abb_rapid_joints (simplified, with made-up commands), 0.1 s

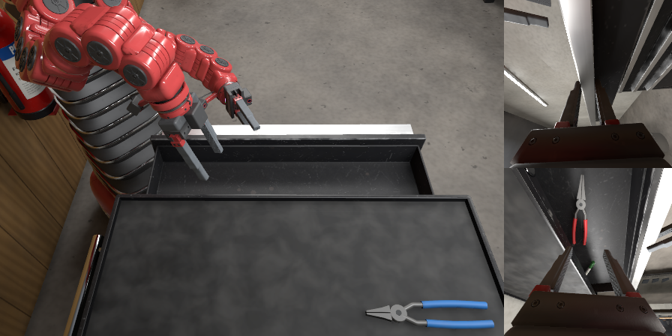R joints -23 14 28 24 60 -38 2, 652 -97 151, 30 15 -94, -44 90 0, 61. L joints 48 -10 -26 23 49 -24 -28, 598 76 64, 95 -30 0, 0 0 -100, 24. Torso joints 757. Camera 1066 -356 745, -46 41 -79, 69 72 -3
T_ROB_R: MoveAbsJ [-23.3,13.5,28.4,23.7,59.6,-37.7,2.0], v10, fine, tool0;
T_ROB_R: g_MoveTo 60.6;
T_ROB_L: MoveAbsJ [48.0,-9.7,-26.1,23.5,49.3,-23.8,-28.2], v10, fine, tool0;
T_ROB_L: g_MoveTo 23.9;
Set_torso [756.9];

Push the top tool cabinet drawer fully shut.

T_ROB_R: MoveAbsJ [-28.0,17.2,28.7,18.7,50.4,-37.6,-12.3], v300, fine, tool0;
T_ROB_L: MoveAbsJ [45.1,-7.5,-28.0,19.6,49.3,-19.1,-34.7], v300, fine, tool0;
T_ROB_L: g_MoveTo 0.2;
